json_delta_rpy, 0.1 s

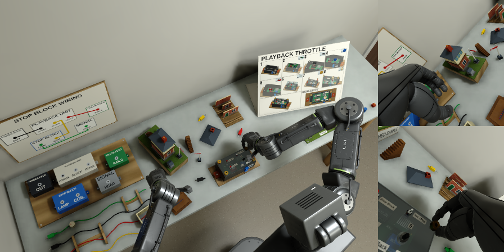R 446 -232 930, 1 0 -100, 96 -28 1, 0, tips 5 33 104, 20 47 106, 5 38 59, -8 34 53, -18 34 48. L 499 171 1082, 0 0 -100, -94 34 -1, 24, tips 13 -21 104, 20 -57 105, 5 -58 105, -8 -34 55, -18 -33 50. Base. Camera 130 384 2256, 36 -33 -87, -64 -76 2

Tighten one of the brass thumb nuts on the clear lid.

{"right": {"index": {"index_x": -0.2, "index_y": -1.2, "index_z": 0.0}}, "left": {"grip": 0.30}}
